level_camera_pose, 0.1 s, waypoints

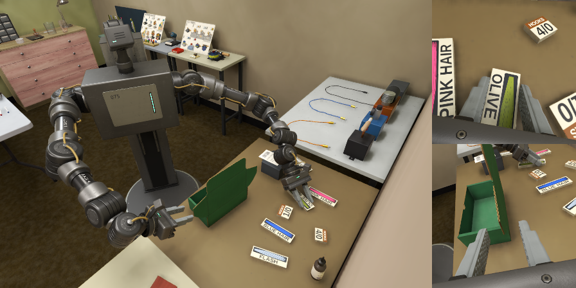R -139 692 508, 68 47 57, 64 0 -77, 40. L 321 851 663, 34 64 -69, -90 0 -44, 39. Base. Camera 867, -3 62 78, 100 5 0
R465673377568547557564500423040 L580713416534564431410500456039 B500500500

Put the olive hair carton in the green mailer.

L580707416534564431410500456034
